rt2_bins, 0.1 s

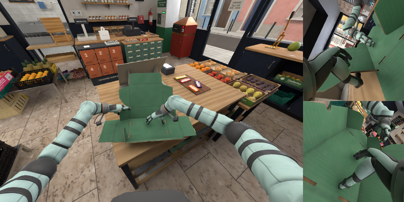R 507 -56 874, 0 2 -100, 7 100 2, 81, tips 13 -11 103, 18 89 104, 3 90 105. L 565 129 928, 36 -47 -81, -1 86 -50, 30, tips 13 -10 91, 13 -69 91, 5 -37 63. Base. Camera 124 -4 1417, 74 -5 -67, -6 -100 1

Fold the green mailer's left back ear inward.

0 128 128 128 128 128 128 0 128 128 128 128 128 128 129 127 129 126 120 128 133 126 134 160 128 127 128 128 128 128 128 128 128 128 128 128
